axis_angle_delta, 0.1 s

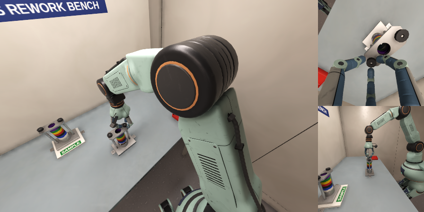R 455 182 1018, 1 0 -100, 85 53 1, 30, tips 0 -23 147, 20 11 146, -20 11 147. Base. Camera 47 174 1515, 64 -31 -70, -43 -90 0

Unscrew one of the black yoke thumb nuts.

position: 0.0 0.0 0.0; rotation: 0.01 0.00 -1.00 29.7; gripper: 3.0; thumb: 0.0 0.1 0.0; index: -0.1 0.0 0.0; middle: 0.1 0.0 0.0
base: 0.0 0.0 0.0
